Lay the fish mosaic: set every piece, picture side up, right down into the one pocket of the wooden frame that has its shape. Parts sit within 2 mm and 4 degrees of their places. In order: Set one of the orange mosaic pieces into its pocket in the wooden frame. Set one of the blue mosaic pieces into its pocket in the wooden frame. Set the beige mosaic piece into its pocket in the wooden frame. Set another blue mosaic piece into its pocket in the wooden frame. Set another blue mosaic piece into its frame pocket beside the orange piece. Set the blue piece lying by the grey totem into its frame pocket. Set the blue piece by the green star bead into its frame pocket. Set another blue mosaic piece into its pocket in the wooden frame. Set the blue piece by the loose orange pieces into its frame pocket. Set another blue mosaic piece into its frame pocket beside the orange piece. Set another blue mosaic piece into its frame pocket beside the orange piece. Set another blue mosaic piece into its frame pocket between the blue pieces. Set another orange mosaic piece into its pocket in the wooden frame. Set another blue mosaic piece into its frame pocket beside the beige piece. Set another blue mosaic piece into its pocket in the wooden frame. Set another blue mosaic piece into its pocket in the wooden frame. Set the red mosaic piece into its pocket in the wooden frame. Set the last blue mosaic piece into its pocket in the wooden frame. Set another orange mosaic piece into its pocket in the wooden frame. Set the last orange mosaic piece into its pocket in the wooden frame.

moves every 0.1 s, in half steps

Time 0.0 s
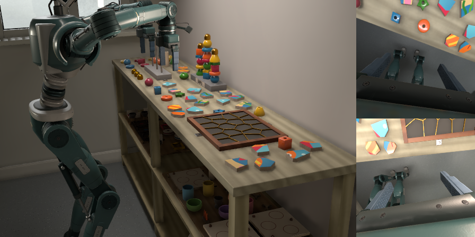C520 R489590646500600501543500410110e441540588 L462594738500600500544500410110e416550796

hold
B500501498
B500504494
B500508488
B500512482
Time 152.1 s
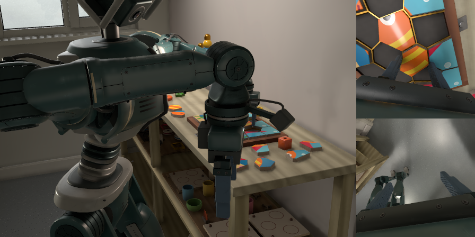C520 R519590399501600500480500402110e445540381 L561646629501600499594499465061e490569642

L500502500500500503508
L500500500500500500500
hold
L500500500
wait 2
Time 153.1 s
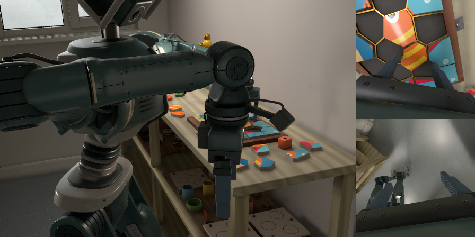C520 R519590399501600500480500402110e445540381 L560640627501600499595499470074e488569643

L482474405500472500500
L478490385500468500500
L476498376498464501500
L475500374498462501500
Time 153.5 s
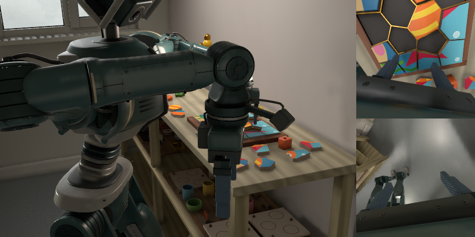C520 R519590399501600500480500402110e445540381 L556637605501600500600499491074e492568642

L475500374500464503500
L475502374500464503500
L476500373498464501500e587472463
L475500374500464500500e598466451
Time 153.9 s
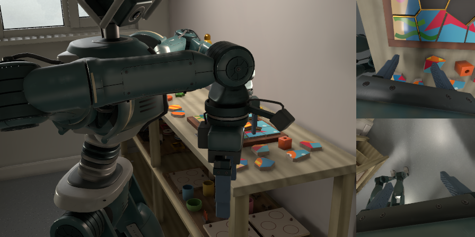C520 R519590399501600500480500402110e445540381 L551637579500600500599500517074e508564637

L477502383500464500500
L479508395498468501500
L483520415498472501500
L488530437498478501500
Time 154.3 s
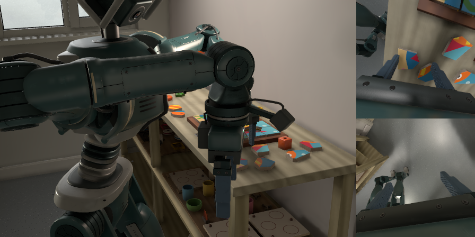C520 R519590399501600500480500402110e445540381 L547639557500600501592500539074e526559624

L494534465498484501500
L498528486
L500516497500496500500
L500506500
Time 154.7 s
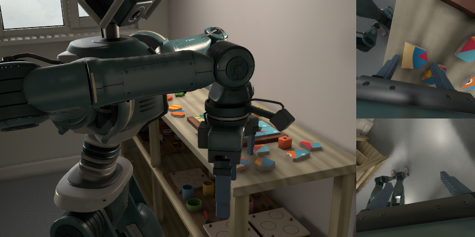C520 R519590399501600500480500402110e445540381 L546644552499600501589501546074e531561619

hold
hold
L500506500
L498512501
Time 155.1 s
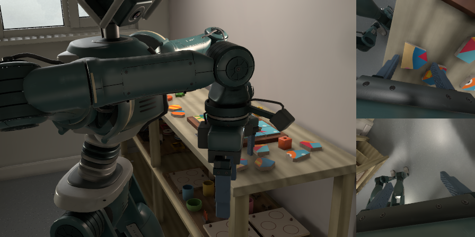C520 R519590399501600500480500402110e445540381 L546645552499600501589500546074e531562619

L498520501
L500524500
L500522500
L500514500499498498500
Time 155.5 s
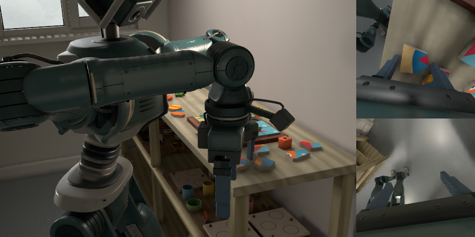C520 R519590399501600500480500402110e445540381 L546649552499600501589501546074e532564619

hold
L500502500500500500500
hold
hold
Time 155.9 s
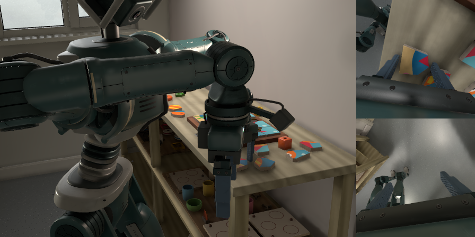C520 R519590399501600500480500402110e445540381 L546650552499600501589500546074e532564619

L500500500500500500486
hold
hold
hold
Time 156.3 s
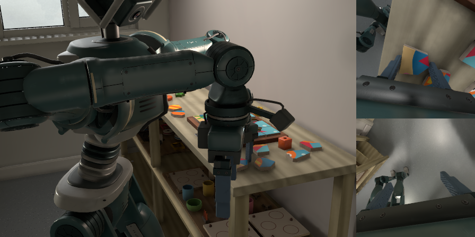C520 R519590399501600500480500402110e445540381 L546650552499600501589500546064e532564619

hold
hold
L500484500e498486501
L500466503
L498442513502502499500
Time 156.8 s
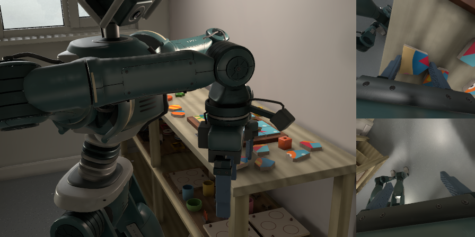C520 R519589399501600500480500402110e445540381 L546647552499600501589500546064e532562619

L493430529
L489438564500504500500
L482462599500506500500
L477484619500508500500
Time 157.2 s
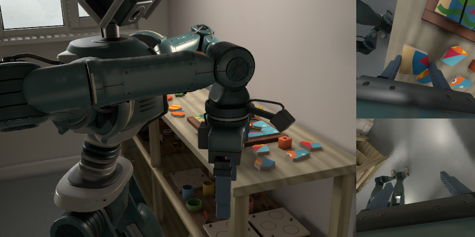C520 R519590399501600500480501402110e445540381 L543635565500600501590500544064e517561632

L477494624500508500500
L477500624501506502500
L477502624503506500500e358550531
L478502626503508500500e368550515
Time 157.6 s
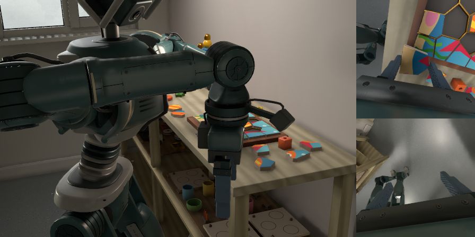C520 R519590399501600500480501402110e445540381 L538635590500600500592500539064e487570643

L477502624503508500500
L477504619501506502500
L481508608501506502500
L486518585e448514491
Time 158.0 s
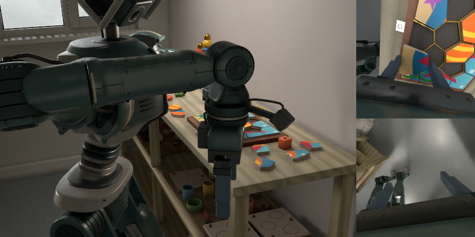C520 R519589399501600500480501402110e445540381 L534635614499600500594501534064e465576643

L489530562502504499500e469512492
L494532536e483504496
L497526518e496500498
L500516506
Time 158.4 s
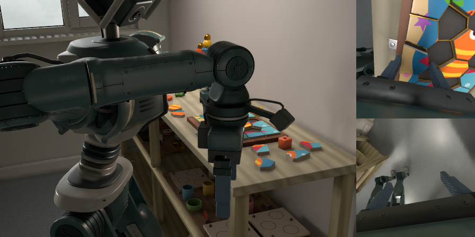C520 R519590399501600500480500402110e445540381 L532641623500600501595500533064e460578642

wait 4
L502498499
hold
L502498499
hold
hold
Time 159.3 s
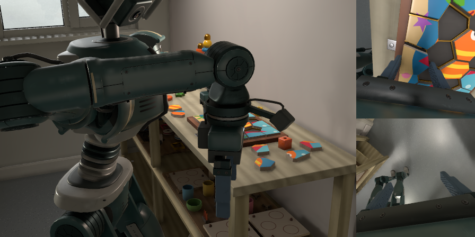C520 R519590399501600500480500402110e445540381 L532642623500600501595500533064e461578642

L500506500
L500512500
L500518500
L500522500
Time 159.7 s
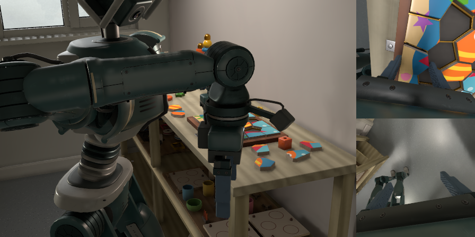C520 R519590399501600500480500402110e445540381 L532645623500600501595500533064e461577642

L500518500
L500514500
hold
hold
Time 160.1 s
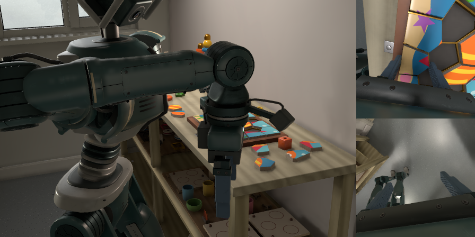C520 R519590399501600500480500402110e445540381 L532647623500600501595500533064e462577642

L500500500500500500500
hold
L500502500500500500510
L500502500500500500508
hold
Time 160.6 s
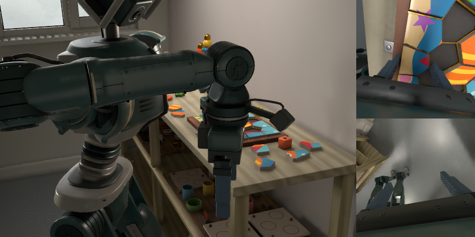C520 R519590399501600500480500402110e445540381 L532648623499600501595500533072e462577642

hold
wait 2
L500482500500500500505
L503464495500498500500e496508498
L514450473500494500500
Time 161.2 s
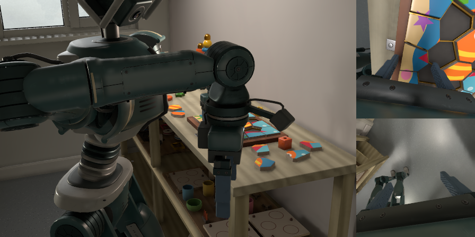C520 R519590399501600500480500402110e445540381 L533643622499600501594500534077e462577642

L526448444500488500500
L541466413500486500500
L550486389500484500500
L555496380500484500500
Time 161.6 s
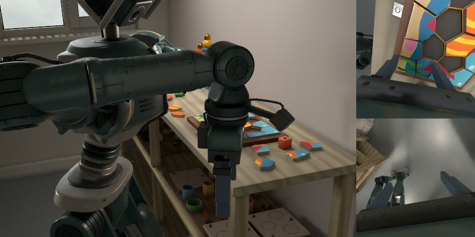C520 R519590399501600500480500402110e445540381 L542637603500600501590500543077e477573643

L554498378500482500500
L555500380500482500500
L554500378498482501500
L556500377497482500500
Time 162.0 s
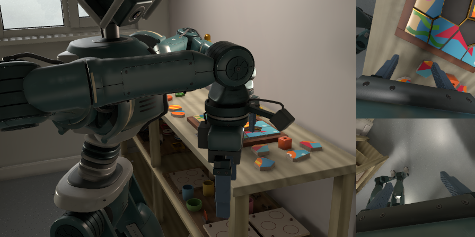C520 R519590399501600500480500402110e445540381 L553636578499600501584500554077e507563637

L554500378497482500500
L552502385499484498500
L549504393499484498500e595484414
L540514414497486500500e573492422
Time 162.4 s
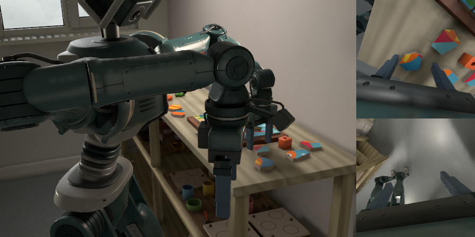C520 R519590399501600500480500402110e445540381 L563637555499600501577500564077e531559620

L531524434497490500500
L519532463500494500500
L509528482500496500500
L502518496
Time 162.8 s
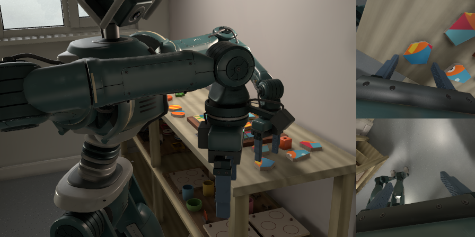C520 R519590399501600500480500402110e445540381 L567643547498600501574501567077e539560610

hold
hold
hold
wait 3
L498500501
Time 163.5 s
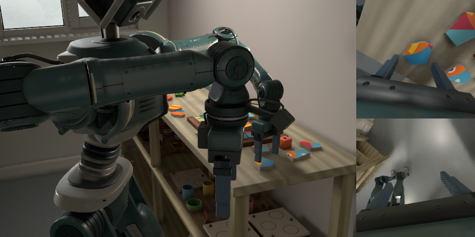C520 R519590399501600500480500402110e445540381 L567643548499600501574501567077e539560610

hold
hold
hold
L501506502
L503512500500498500500
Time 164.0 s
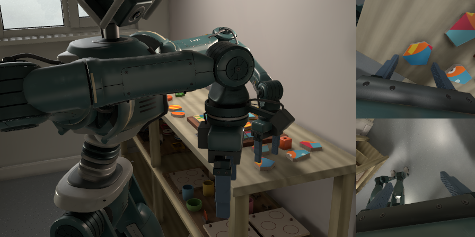C520 R519590399501600500480500402110e445540381 L567644548499600500574501567077e538561611

L500522500
L500526500
L500522500
L502514499499500498500
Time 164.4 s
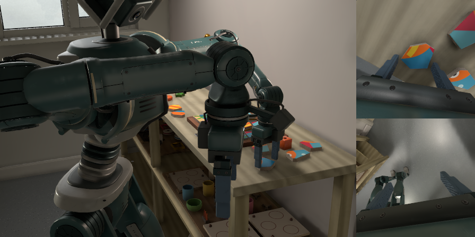C520 R519590399501600500480500402110e445540381 L567648548499600500574501568077e539563610

L500508500
hold
hold
hold
L500500500500500500486
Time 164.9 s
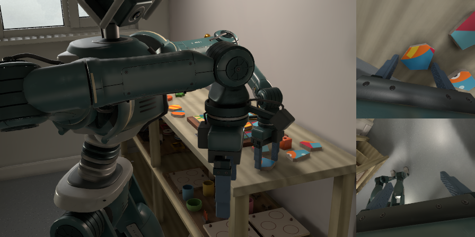C520 R519590399501600500480500402110e445540381 L567649548499600500573501568077e539563610

hold
hold
hold
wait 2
L500484500
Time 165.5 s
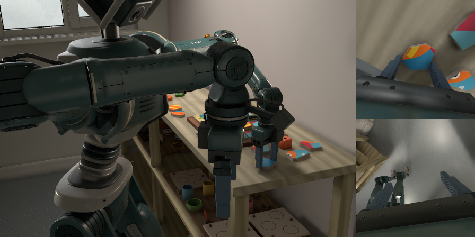C520 R519590399501600500480500402110e445540381 L567649548499600500573501568065e539563610

L500466503500506500500
L496442514500524500500
L490432532500546500500
L479444565500566500500
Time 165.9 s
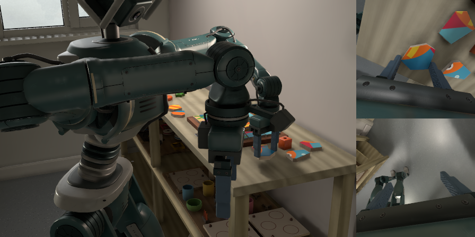C520 R519590399501600500480501402110e445540381 L566639551499600500584501555065e535559615

L469466597500578500500e423492579
L462486616500586500500
L462496619500588500500
L460502620500588500500
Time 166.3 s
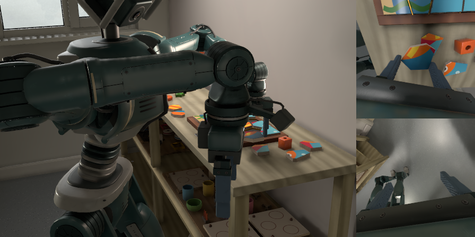C520 R519590399501600500480501402110e445540381 L559635573500600500600500499065e516561632

L462500619500588500500
L462500619500588500500
L463500618500588500500
L465502611501582502500
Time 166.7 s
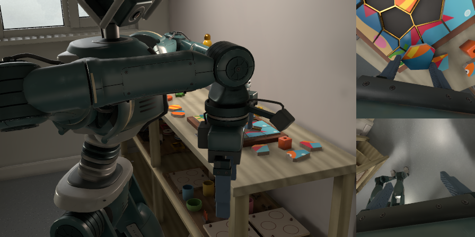C520 R519590399501600500480501402110e445540381 L551635597500600499580500441065e492568642

L469506602503574500500e414530510
L475516582502562499500
L481524561500550500500
L487528537501536502500
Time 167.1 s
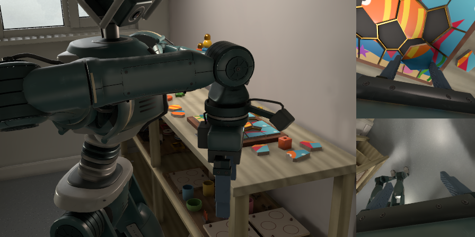C520 R519590399501600500480501402110e445540381 L545638615499600499546499411065e477573644

L496524517501522502500
L500516506500510500500
hold
hold
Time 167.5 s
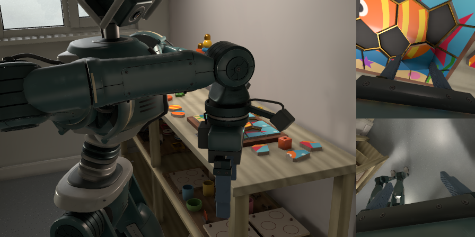C520 R519590399501600500480500402110e445540381 L544641618499600499537500407065e476572644

hold
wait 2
L500498497
hold
L502498499
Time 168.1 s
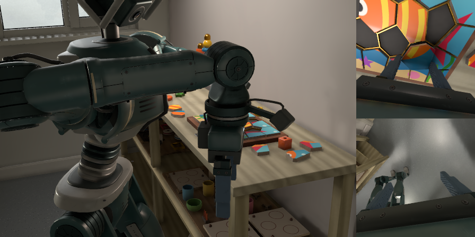C520 R519590399501600500480500402110e445540381 L545641617499600499537500407065e476572644

hold
hold
L500504500502500499500
L500510500
L500516500
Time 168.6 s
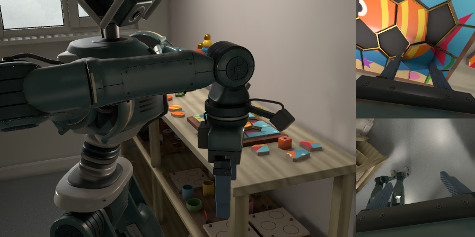C520 R519590399501600500480500402110e445540381 L545642617499600500537500407065e476572644

L500518500
L500516500
L500510500
L500504500
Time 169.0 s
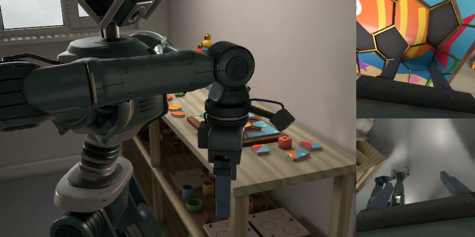C520 R519590399501600500480500402110e445540381 L545645617499600500537500407066e477572644

hold
hold
hold
L500500500500500500508
hold
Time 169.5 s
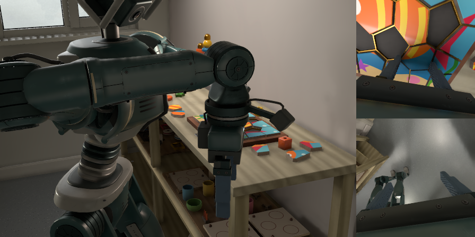C520 R519590399501600500480500402110e445540381 L545645617499600500537500407071e478572644

hold
hold
hold
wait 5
L500484500
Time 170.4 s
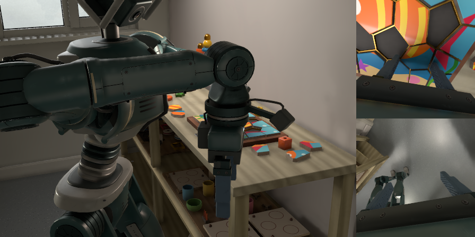C520 R519590399501600500480500402110e445540381 L545645617499600500537500407073e478572644

L504468492500502500500
L520464465500504500500
L538472434500508500500
L552484406500510500500
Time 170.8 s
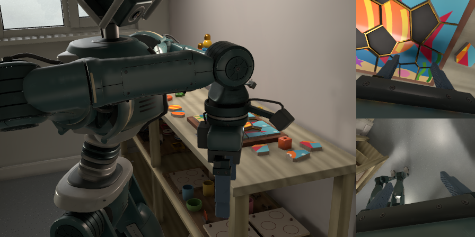C520 R519590399501600500480500402110e445540381 L550639608500600500533500406073e483570643

L560494391500512500500
L559500390498512501500
L557504397498512501500e616466454
L545510414500508500500e597470454
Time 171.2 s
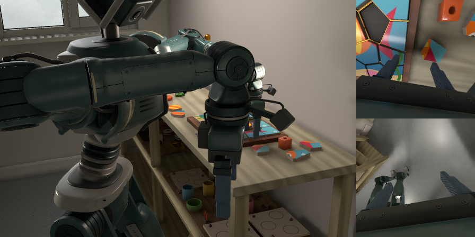C520 R519589399501600500480500402110e445540381 L562639586499600500525500403073e508564637

L537516435500506500500
L520524459500506500500
L512524480
L505516493
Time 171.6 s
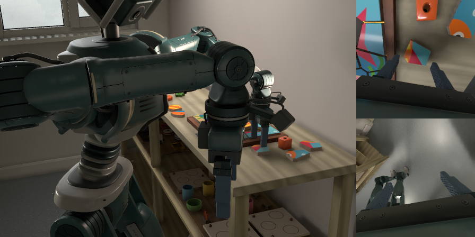C520 R519590399501600500480500402110e445540381 L566644578499600501522501402073e519562630

hold
hold
hold
L500506500
L500514500
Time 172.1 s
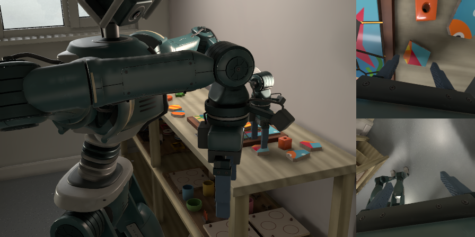C520 R519590399501600500480500402110e445540381 L566645578499600500522501402073e520562630

L500520500
L500522500
L500520500
L500514500
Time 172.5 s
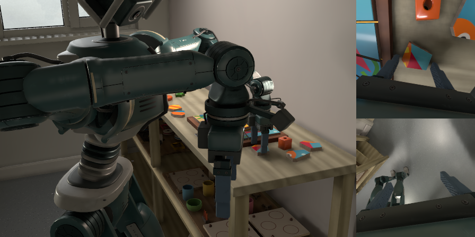C520 R519590399501600500480500402110e445540381 L566649578499600500522501402073e521563629

hold
L500502500
hold
hold
L500500500500500500486
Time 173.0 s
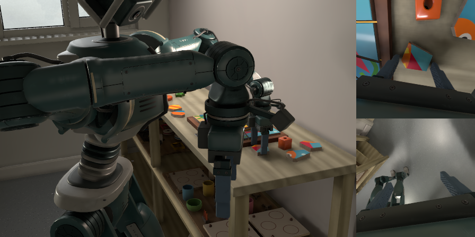C520 R519590399501600500480500402110e445540381 L566649578499600500522501402073e521563629

hold
hold
hold
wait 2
L500484500
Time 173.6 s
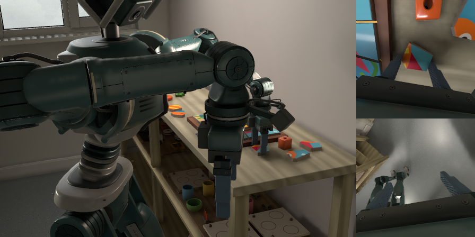C520 R519590399501600500480500402110e445540381 L566649578499600501522501402063e521563629

L500464503500494500500
L501440517500474500500
L502430540500450500500
L505446577500430500500
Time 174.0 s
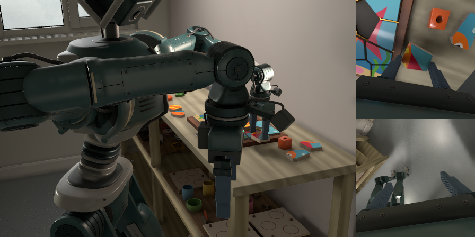C520 R519590399501600500480501402110e445540381 L567637584499600500545500411063e516562632

L508472611500420500500
L509490628500414500500
L510498633503414500500
L509500631503414500500
